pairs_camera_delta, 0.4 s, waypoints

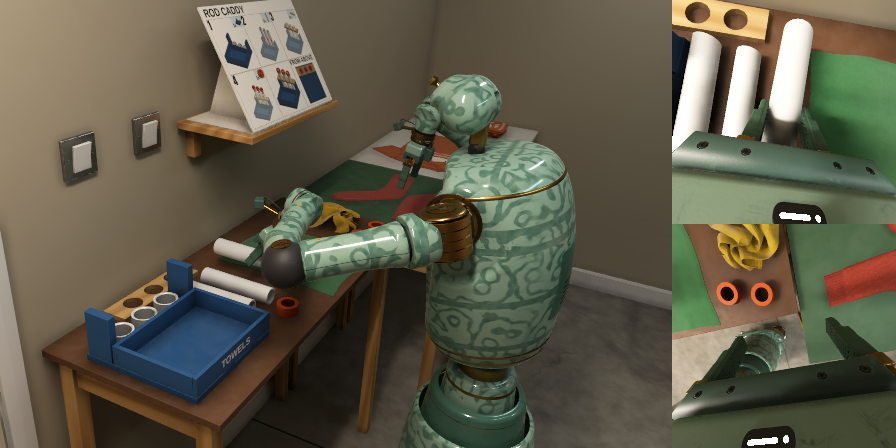R 214 -135 1830, -25 85 47, 42 -35 84, 110. L -199 83 1542, -60 59 54, 48 -28 83, 41. Base. Camera 805, 7 -91 -42

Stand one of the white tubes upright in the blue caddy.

R: position x=+0 y=+0 z=+0 | L: position x=-11 y=-59 z=-71 rotation rx=-20.5 ry=+14.3 rz=+7.8 grip=-40 | base forward=+0 left=+0 turn_left=+0.0
